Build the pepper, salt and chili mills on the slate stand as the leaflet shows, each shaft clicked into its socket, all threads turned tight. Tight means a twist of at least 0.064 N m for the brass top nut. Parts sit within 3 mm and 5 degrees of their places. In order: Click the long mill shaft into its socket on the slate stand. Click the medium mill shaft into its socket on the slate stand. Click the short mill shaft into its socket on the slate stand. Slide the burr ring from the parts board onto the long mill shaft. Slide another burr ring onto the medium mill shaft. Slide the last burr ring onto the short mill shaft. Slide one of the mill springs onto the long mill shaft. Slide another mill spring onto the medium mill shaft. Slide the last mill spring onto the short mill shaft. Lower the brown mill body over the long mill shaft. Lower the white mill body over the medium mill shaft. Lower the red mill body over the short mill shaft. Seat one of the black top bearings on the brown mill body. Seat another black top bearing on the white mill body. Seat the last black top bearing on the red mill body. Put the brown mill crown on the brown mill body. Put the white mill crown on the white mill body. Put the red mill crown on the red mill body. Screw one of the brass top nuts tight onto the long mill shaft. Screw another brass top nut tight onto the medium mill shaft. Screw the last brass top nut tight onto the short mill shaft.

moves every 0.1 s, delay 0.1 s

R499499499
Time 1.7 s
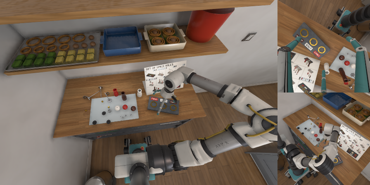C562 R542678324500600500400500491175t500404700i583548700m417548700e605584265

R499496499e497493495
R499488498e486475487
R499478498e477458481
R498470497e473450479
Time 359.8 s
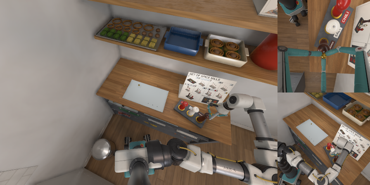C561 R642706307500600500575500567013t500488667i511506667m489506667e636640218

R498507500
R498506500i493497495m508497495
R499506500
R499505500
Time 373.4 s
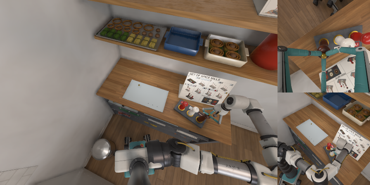C561 R642710307500600500489500599014t500487668i511507667m488507667e632622219

R499499500500436501500t500498500i502501500m498501500
R499499499500428500500t500497500i502501500m498502500e505515500
R499499499500426499500
R498499499500425500500
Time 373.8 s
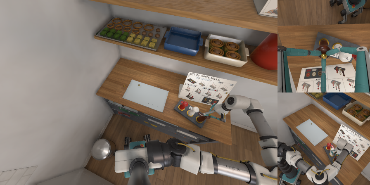C561 R642710307500600500432500573019t500484668i514508667m486508668e633626218

R499499499500425500500e504513501
R499499500500425500500i501500500
R499499500500425500500
R499499499500425499500e503512501
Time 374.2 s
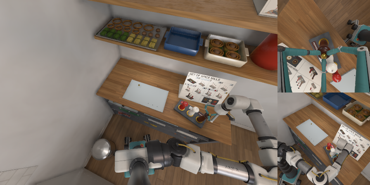C561 R642710307500600500400500495021t500483668i514509667m485509668e634630218

R498499499500425499500
R498499500500425500500
R498498499500425500500e503511502
R499498500500425500500
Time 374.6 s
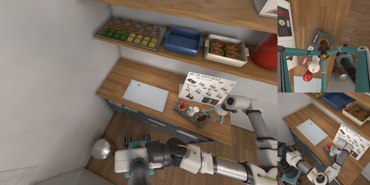C561 R642710307500600500440500420022t500483668i515509667m485509668e634633218

R499498500500425500500
R499499499500425500500e502508501
R499499499500425500500
R499499499500424500500
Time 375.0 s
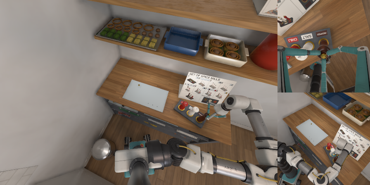C561 R642710307500600500524500403022t500483668i515509667m485509668e635636218

R499499499500424500500e502509502
R498499500500427500500
R499499500500437500500
R499499500500449500500
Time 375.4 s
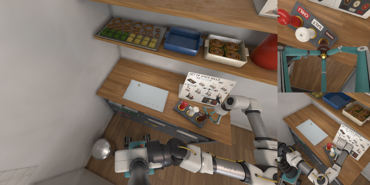C561 R642710307500600500590500457022t500483668i515509667m485509668e636639218

R499498499500458500500
R498498499500462500500e501505501
R499498499500463500500
R498499500500463500500
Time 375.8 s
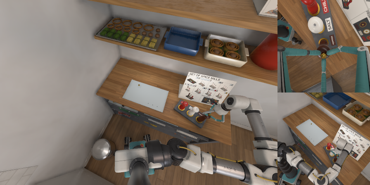C561 R642710307500600500599500511022t500483668i515509667m485509668e636639218

R499499500500462500500
R499499500500462500500
R499499499500463500500e501505501
R499499499500463500500
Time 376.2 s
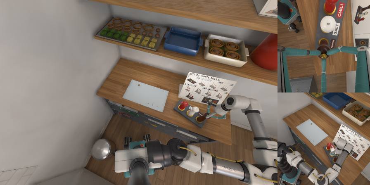C561 R642710307500600500585500553022t500483668i515509667m485509668e636640218

R498498499500463500500
R499498499500465500500
R499498500500475500500
R499499500
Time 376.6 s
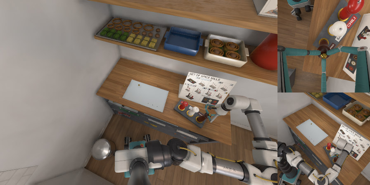C561 R642710307500600500559500580022t500483668i515509667m485509668e636641218

hold
hold
hold
hold
hold
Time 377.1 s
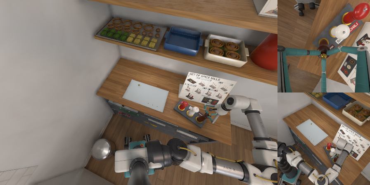C561 R642710307500600500545500589022t500483668i515509667m485509668e636641218

Rt500506500i496498500m504497500
hold
Rt500506500i496498500m504497500
Rt500502499i499500500m501500500
Rt500504497i497498498m504498498
Ri496497497m504498497
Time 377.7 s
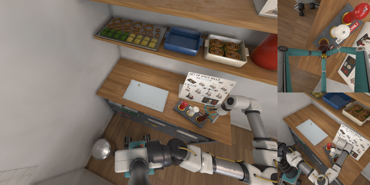C561 R642710307500600500546500589015t500487669i512507668m488507668e636641218

R499499500500513500500
R499498500500536500500e500500500
R499498500500558500500
R499498500500570500500e500499501
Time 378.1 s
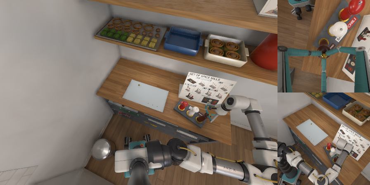C561 R642710307500600500557500582013t500487668i512507667m489507667e636641218

R499498500500574500500
R499498500500575500500
R499498499500575500500e500497502
R499498499500575500500
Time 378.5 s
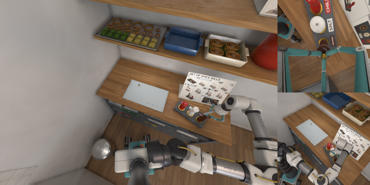C561 R642710307500600500600500501013t500487668i512506667m489507667e636639218

R499498499500575500500
R499498499500575500500e499494500
R499498499500575500500
R499498499500575500500e499495500
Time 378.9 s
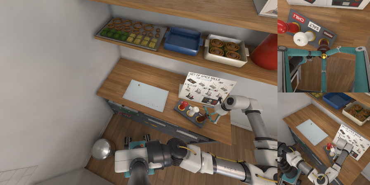C561 R642710307500600500565500424013t500487668i512506667m489507667e635637218

R499498499500576500500
R499498499500576500500e499494500
R499498499500575500500i496499498m502497498
R499498499500575500500e499494500
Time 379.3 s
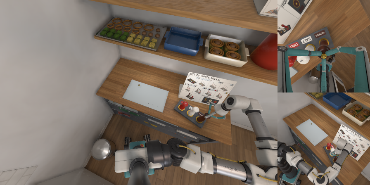C561 R642710307500600500482500402014t500487668i512506667m489507667e635635218

R499498498500575500500
R499498499500575500500e499495501
R498498499500575500500
R498498499500575500500
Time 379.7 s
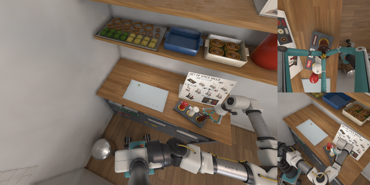C561 R642710307500600500413500450014t500487668i511507667m488506667e634632218

R498498499500569499500e499493501
R498498499500557499500
R498498499500546500500
R498498499500540500500
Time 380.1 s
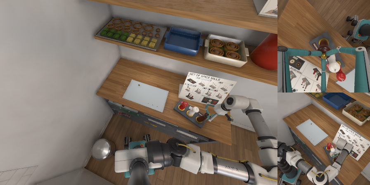C561 R642711307500600500403500525014t500487668i511507667m488506667e633630218

R498498499500538500500
R498498499500537500500
R498498499501537500500e499498501
R498498499501537500500
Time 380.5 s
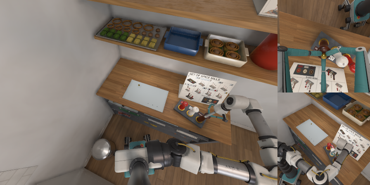C561 R642711307500600500423500564014t500487668i511507667m488506667e633627218

R498498499500537500500
R499498499500537500500
R499498499500537500500
R499498499500538499500e499495501
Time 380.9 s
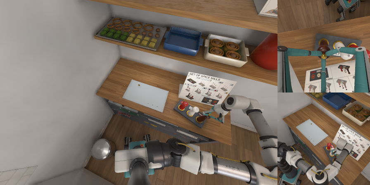C561 R642710307500600500458500591014t500487668i511507667m488506667e632625218

R498498499500531499500
R498498500500519500500t500502499i498498499m503499499
hold
hold
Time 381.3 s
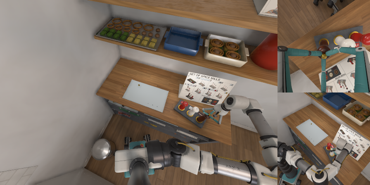C561 R642710307500600500489500599014t500487668i511507667m488507667e631623219

hold
R499498499500499500500t500502499i498499499
R499498499500494500500t500501500i499500500m501499500
R499498499500475500500t500499500i501500500m499500500
R498498499500453499500i501500500m499501500e504512500
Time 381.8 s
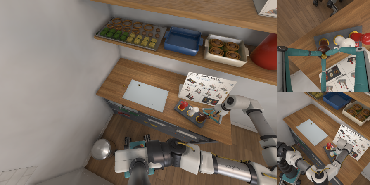C561 R642710307500600500488500599014t500487668i512507668m488507668e631623219

R498498500500436499500t500498500i502501500m498501500
R499499500500428500500t500497500i502501500m498502500
R499499500500426500500e504513499
R499499499500425500500t500498500
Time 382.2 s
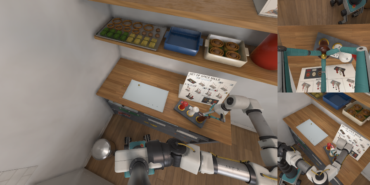C561 R642710307500600500440500580018t500485668i513508668m486508668e633626218

R499499499500425500500e504515499
R499499499500425500500
R499498500500425500500
R499498499500425500500e503511500
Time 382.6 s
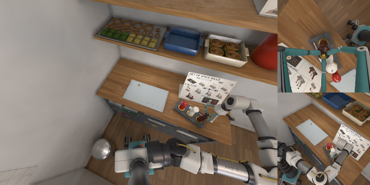C561 R642710307500600500400500494022t500483668i514508668m485509668e634630218

R499498499500425499500
R499499499500425500500
R498499500500425500500e503510501
R498499500500425500500
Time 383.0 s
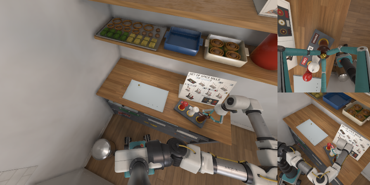C561 R642710307500600500441500420022t500483668i514508668m485509668e634633218

R499499500500425500500
R499499499500425500500e502509500
R499499499500425500500
R499498500500425500500
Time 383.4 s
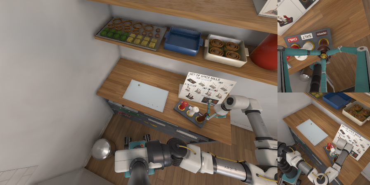C561 R642711307500600500524500403022t500483668i514508668m485509668e635636218

R499498499500425500500i501500500e502509501
R499498499500427500500
R499499499500437500500
R498499500500448500500
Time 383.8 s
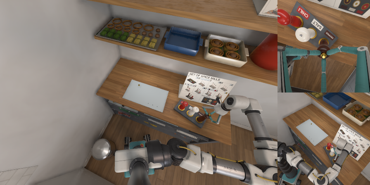C561 R642710307500600500590500456022t500483668i515508668m485509668e636639218

R498499500500458500500
R498498500500461500500e501506501
R499499499500463500500
R499499499500463500500
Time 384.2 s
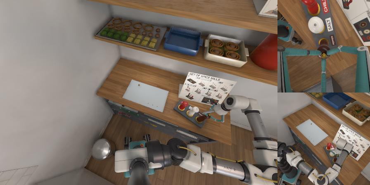C561 R642710307500600500600500505022t500483668i515509668m485509668e636639218

R499499499500463500500
R499498500500463500500
R499498500500463500500
R499498500500463500500e501504500
